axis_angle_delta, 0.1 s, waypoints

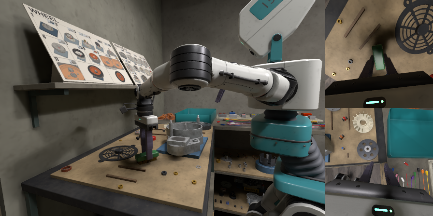R 428 -321 1065, 37 5 -93, 14 -99 1, 40. L 450 405 893, 0 0 -100, 94 -33 0, 35. Base. Camera 3 820 1153, 65 -75 -11, -76 -65 -3

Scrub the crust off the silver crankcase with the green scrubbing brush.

right position: 0.0 0.0 0.0; rotation: 0.15 0.89 0.43 0.2
left position: -0.2 -0.3 3.4; rotation: 0.02 -1.00 -0.06 0.3; gripper: 0.0
base: 0.0 0.0 -0.1
